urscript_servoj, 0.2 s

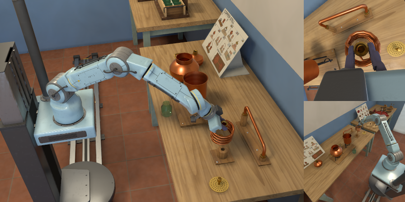R joints 33 53 2 67 37 37 -65, 743 -330 209, 68 5 -73, -11 -98 -18, 29. Torso joints 490. Base. Camera 335 -1336 1176, 9 78 -62, 99 -15 -6
servoj([0.5747, 0.9292, 0.0414, 1.1662, 0.6436, 0.6413, -1.1337])
rq_move(151)
set_torso([0.490])
set_base([0.000, 0.000, 0.0000])

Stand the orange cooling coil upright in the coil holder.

servoj([0.5722, 0.9327, 0.0950, 1.1987, 0.6525, 0.5194, -1.2372])
rq_move(183)
set_base([0.000, 0.000, -0.0001])
